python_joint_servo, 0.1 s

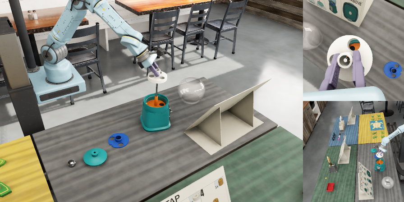R joints 53 32 -16 87 -130 -34 -39, 382 -584 307, 43 -47 -77, -74 -67 0, 24. Torso joints 520. Base. Camera -202 -1424 879, 45 68 -58, 84 -53 3
arm.servo_j([0.933, 0.566, -0.282, 1.517, -2.263, -0.586, -0.688])
arm.gripper.move(0.024)
torso.move(0.520)
base.move(0.000, 0.000, 0.000)

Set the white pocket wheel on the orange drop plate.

arm.servo_j([0.987, 0.609, -0.198, 1.584, -2.203, -0.459, -0.845])
arm.gripper.move(0.000)
